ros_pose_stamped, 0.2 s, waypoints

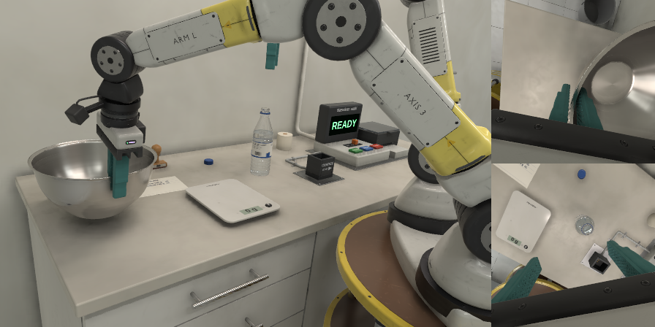R 500 -368 352, 0 0 -100, 0 -100 0, 110. L 748 95 127, 13 -14 -98, 69 -69 19, 13. Camera 424 751 444, 11 -94 -34, -99 -14 7
right_pose: {position: {x: 0.4996, y: -0.3685, z: 0.3516}, orientation: {x: -1.000, y: 0.000, z: 0.001, w: 0.001}}
right_gripper: {position: 0.1100}
left_pose: {position: {x: 0.7481, y: 0.0949, z: 0.1266}, orientation: {x: 0.920, y: 0.381, z: 0.035, w: 0.089}}
left_gripper: {position: 0.0135}

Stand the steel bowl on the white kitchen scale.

right_pose: {position: {x: 0.4995, y: -0.3685, z: 0.3513}, orientation: {x: -1.000, y: 0.000, z: 0.000, w: 0.000}}
left_pose: {position: {x: 0.7485, y: 0.0950, z: 0.1362}, orientation: {x: 0.919, y: 0.381, z: 0.037, w: 0.091}}
left_gripper: {position: 0.0000}
